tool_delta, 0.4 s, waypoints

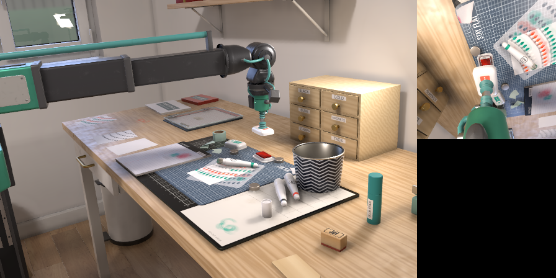R 120 322 1079, 0 100 0, -89 0 -46, 0. Camera 415, -2 30 95, 100 8 0

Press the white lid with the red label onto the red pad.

R500500509
